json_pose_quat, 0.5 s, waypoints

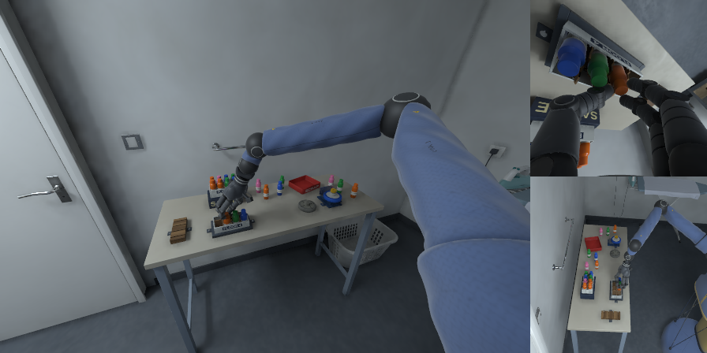R 814 -82 101, 21 38 -90, -55 81 21, 15, tips 0 -20 176, 15 24 179, -15 12 176. Base. Head -19 26. Camera 143 -36 599, 85 -29 -44, -33 -94 0
{"arm": {"position": [0.814, -0.082, 0.101], "rotation": [0.156, -0.264, 0.939, 0.157], "gripper": 0.015, "thumb": [0.000, -0.020, 0.176], "index": [0.015, 0.024, 0.179], "middle": [-0.015, 0.012, 0.176]}, "base": [0.000, 0.000, 0.000], "head": [-0.334, 0.453]}

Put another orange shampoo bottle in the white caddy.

{"arm": {"position": [0.813, -0.083, 0.110], "gripper": 0.026, "thumb": [0.000, -0.025, 0.176], "index": [0.015, 0.025, 0.178], "middle": [-0.015, 0.023, 0.178]}}
